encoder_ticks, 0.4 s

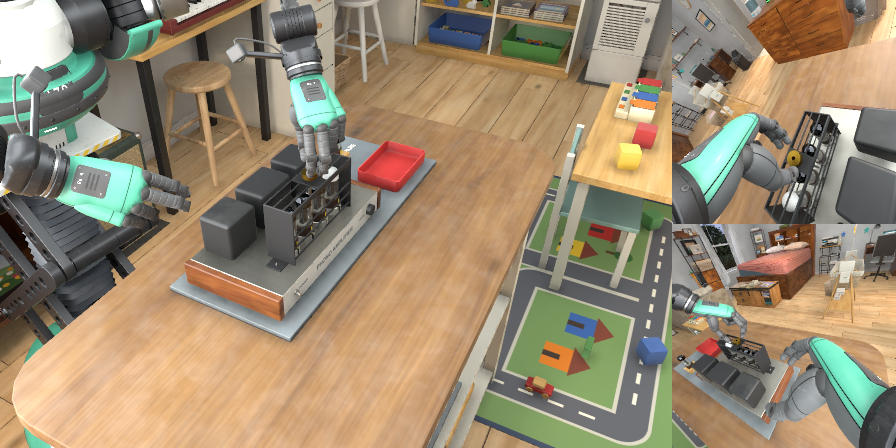R joints 61 60 -42 114 -85 57 -139, 489 -94 261, -21 68 -70, 96 30 0, 69, tips 15 5 124, 24 89 126, 6 89 125, -10 40 66, -22 39 59. L joints 118 57 -108 104 90 -51 17, 554 168 206, 0 0 -100, -85 53 0, 35, tips 15 -22 125, 24 -72 125, 7 -72 125, -10 -41 65, -22 -40 59. Torso joints 241. Base. Camera 1110 -512 738, -48 64 -60, 81 59 0
2741,2728,1566,3342,1081,2691,468,69,15,5,124,24,89,126,6,89,125,-10,40,66,-22,39,59,3386,2692,824,3231,3077,1465,2241,35,15,-22,125,24,-72,125,7,-72,125,-10,-41,65,-22,-40,59,241,0,0,2048

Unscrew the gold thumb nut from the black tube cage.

2741,2727,1566,3340,1081,2692,467,69,15,4,124,24,89,126,6,89,125,-10,40,67,-21,39,59,3310,2677,903,3127,3298,1423,1813,35,15,-22,125,25,-72,125,7,-72,125,-10,-40,66,-21,-40,58,241,0,0,2048
